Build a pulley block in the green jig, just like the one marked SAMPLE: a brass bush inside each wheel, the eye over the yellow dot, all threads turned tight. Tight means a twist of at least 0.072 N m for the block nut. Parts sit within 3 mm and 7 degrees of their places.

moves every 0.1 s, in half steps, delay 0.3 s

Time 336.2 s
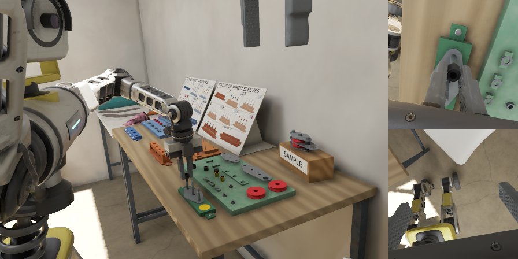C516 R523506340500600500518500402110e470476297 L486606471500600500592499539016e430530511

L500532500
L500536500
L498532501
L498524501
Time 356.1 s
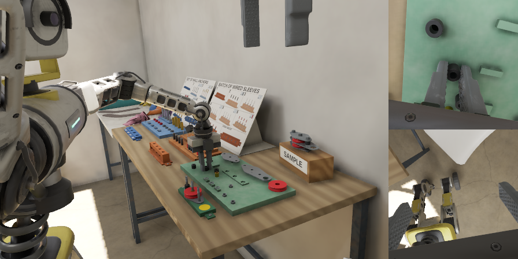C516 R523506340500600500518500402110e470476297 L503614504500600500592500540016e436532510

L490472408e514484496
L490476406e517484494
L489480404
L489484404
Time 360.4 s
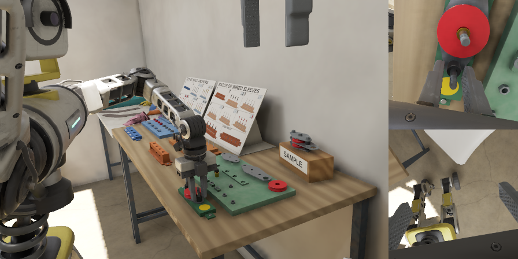C516 R523506340500600500518500402110e471476297 L495612450500600500592500540024e454529503

L553488548
L568494561500498500540
L573500568500498500540e519496489
L574504569500500500538e523500487
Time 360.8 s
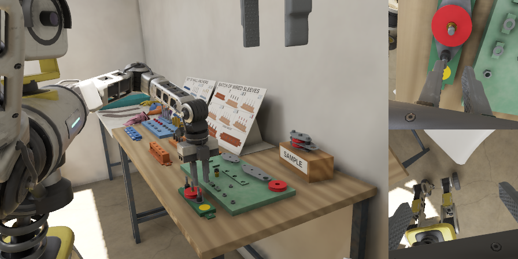C516 R523506340500600500518500402110e470476297 L497602452500600500592500540024e451526504

L576504569
L575506567
L573510568
L573512568
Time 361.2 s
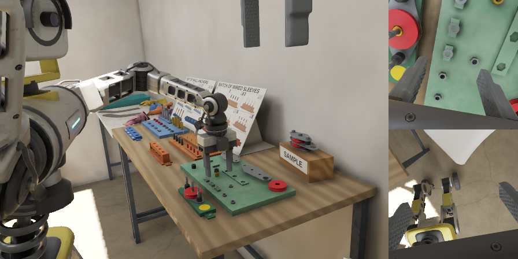C516 R523506340500600500518500402110e470476297 L514602467500600500591500540065e455526502

L573514568
L568516561
L551518545
L533518529502498499500
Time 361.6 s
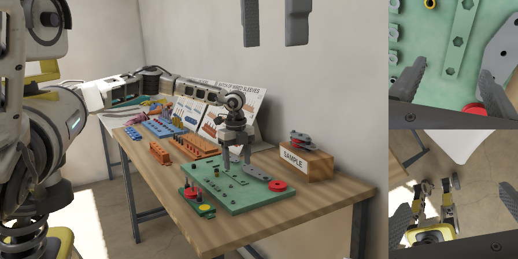C516 R523506340500600500518500402110e470476297 L530603481500600500592500540067e463530496

L516516515
L504514505
hold
hold
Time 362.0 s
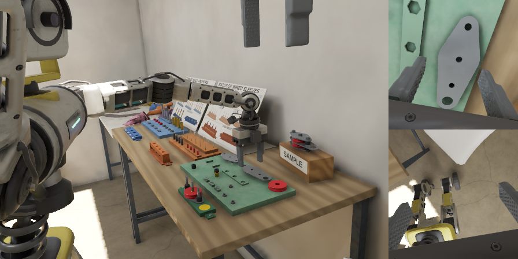C516 R523506340500600500518500402110e470476297 L542607491500600500591500541067e472535488

L501500502500500500500
hold
hold
L498510501500502500500
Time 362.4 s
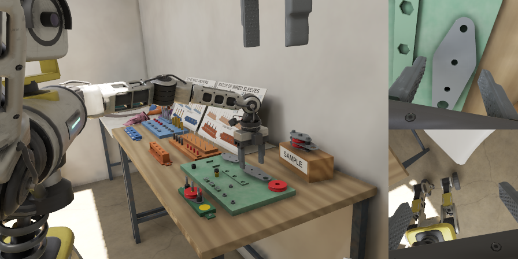C516 R523506340500600500518500402110e470476297 L543608491500600500591500541067e473536487

L499520503
L500524504500502500500
L501524502
L500516500
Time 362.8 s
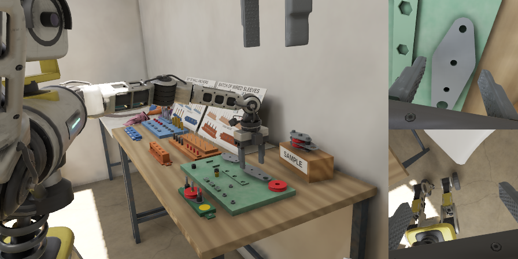C516 R523506340500600500518500402110e470476297 L543609491500600500591500541067e473537487

L500510500
hold
hold
hold
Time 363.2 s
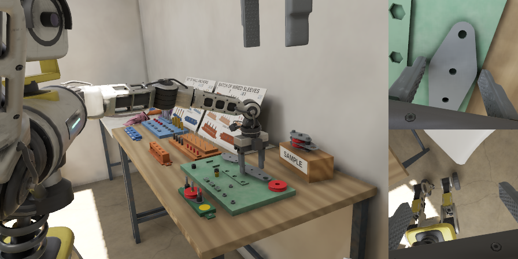C516 R523506340500600500518500402110e470476297 L543614492500600500592500540067e473540486

L499500498500500500460
L500500500500500500460
L500500500500500500490
L500500500500500500490
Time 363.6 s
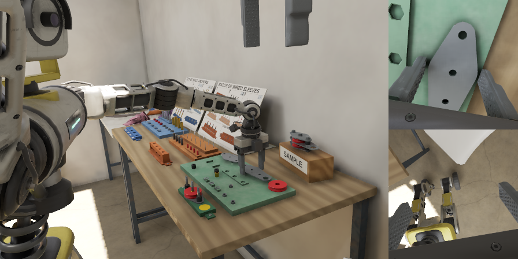C516 R523506340500600500518500402110e470476297 L543614492500600500592500540067e473540486

L500500500500500500490
hold
hold
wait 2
L490490493
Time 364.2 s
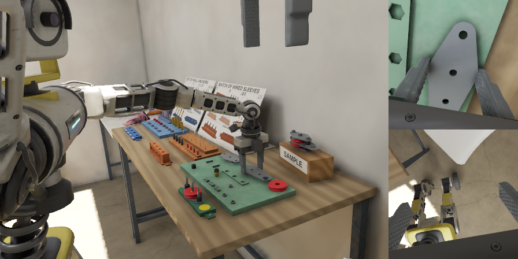C516 R523506340500600500518500402110e470476297 L543614492500600500592500540058e473540486

L477480484
L454470471
Re502500499 L432468457e439456554
L417470450e436460552
L414474447e434466544
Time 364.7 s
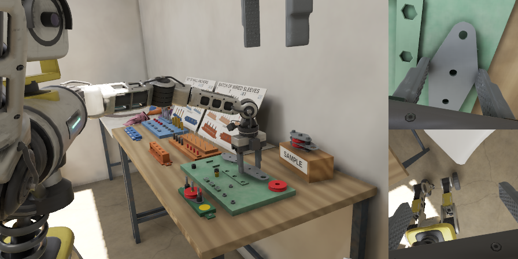C516 R523506340500600500518500402110e470476297 L539612490500600500592500540058e471538489

L413478445
L412480443
L415482444
L413486445
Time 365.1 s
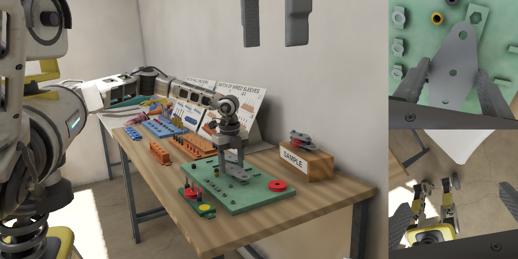C516 R523506340500600500518500402110e471476297 L522606479501600500592499540058e458529500

L413490445
L418492447
L438498460
L460504475
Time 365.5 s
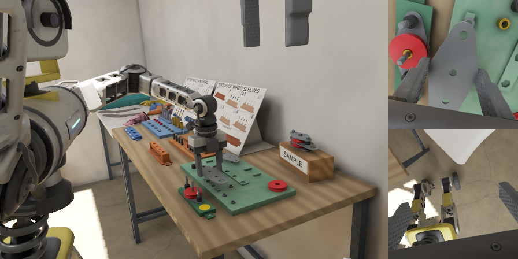C516 R523506340500600500518500402110e471476297 L503603468501600500592499540058e446527506

L481510487
L494512496e504498498
L500508500500500500500
hold
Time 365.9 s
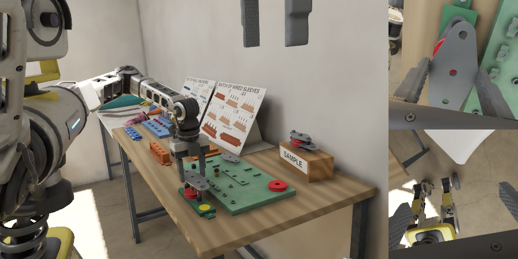C516 R523506340500600500518500402110e471476297 L491603461500600500592500540058e440528509

hold
L500500500
hold
L500502500
L500504500
L500506500
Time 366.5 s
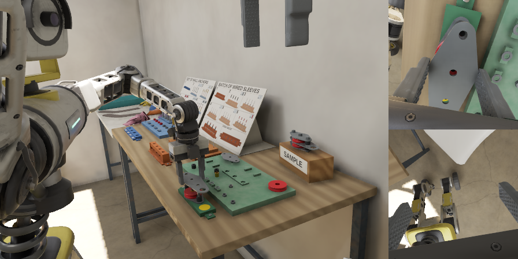C516 R523506340500600500518500402110e471476297 L490604461500600500592500540058e441528508

L500508500
L500510500
L500508500
L500504500
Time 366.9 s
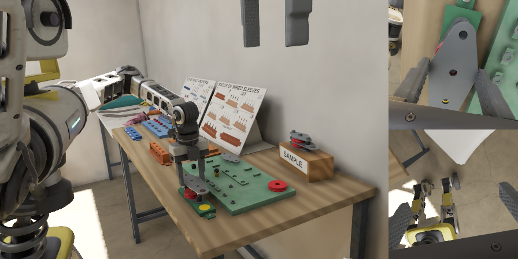C516 R523506340500600500518500402110e471476297 L490605461500600500592500540058e441528508

hold
hold
L500510500
L500520500
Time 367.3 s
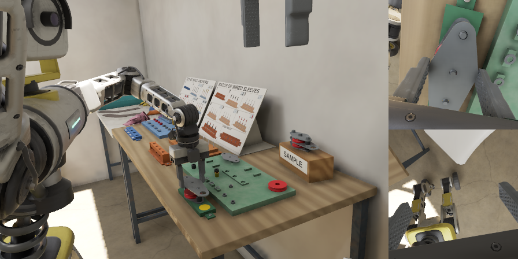C516 R523506340500600500518500402110e471476297 L490607461500600500592500540058e441529508

L500524500
L500522500
L500516500
L500510500500500500510
